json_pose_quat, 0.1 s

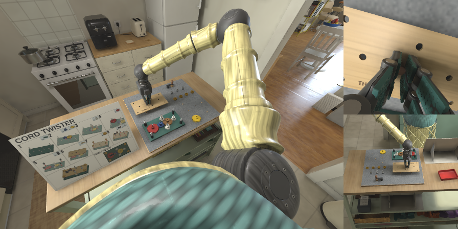R 744 -289 971, 0 0 -100, -15 -99 0, 11. Base. Head -36 50. Camera 113 -46 1594, 52 -38 -76, -59 -81 0
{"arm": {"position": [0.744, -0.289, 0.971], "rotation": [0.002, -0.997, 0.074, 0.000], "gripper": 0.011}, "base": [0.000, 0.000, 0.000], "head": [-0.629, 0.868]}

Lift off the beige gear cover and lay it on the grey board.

{"arm": {"position": [0.743, -0.289, 0.969], "rotation": [0.003, -0.997, 0.072, 0.000], "gripper": 0.000}}
